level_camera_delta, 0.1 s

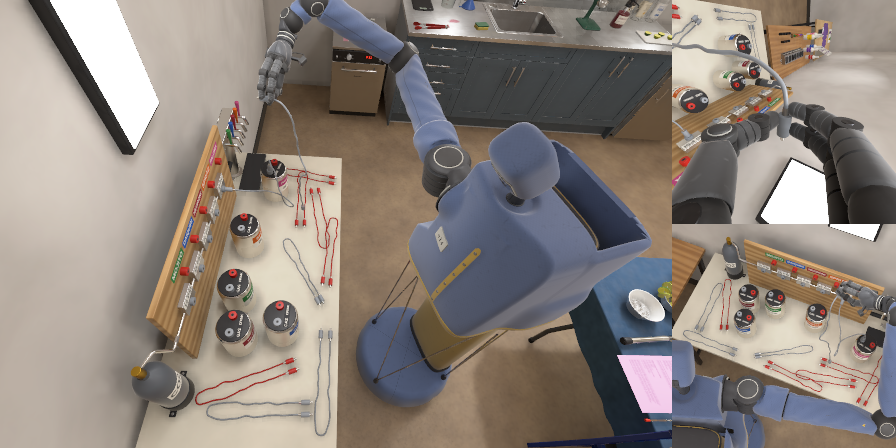R -175 683 962, -24 50 -83, -14 -86 -48, 10, tips 0 -17 176, 15 14 178, -15 17 178. Base. Camera 1460, 5 82 57, 100 -6 0

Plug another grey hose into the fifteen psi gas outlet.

R502487502500500500490t500526488i500481491m500479491 B500500500
